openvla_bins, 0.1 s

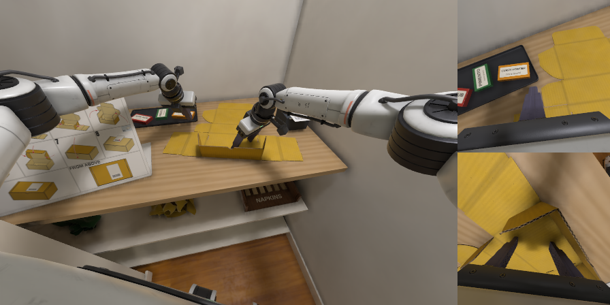R 57 -38 642, -25 45 86, -76 46 -46, 84. L -185 -168 712, 5 22 97, 100 6 -6, 0. Base. Head 13 45. Camera 1295, 0 -71 -71

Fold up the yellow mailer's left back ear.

128 128 128 128 128 128 167 129 134 134 128 128 128 0 128 128 128 128 128
